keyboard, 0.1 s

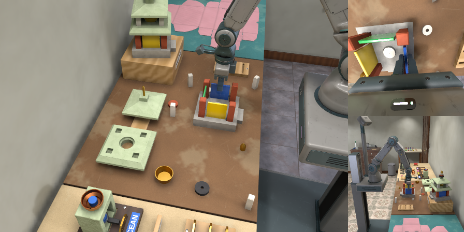R 173 777 904, 1 100 0, 22 0 98, 9. Base. Camera 873, 0 72 69, 100 0 0

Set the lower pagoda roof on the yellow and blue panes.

> r6
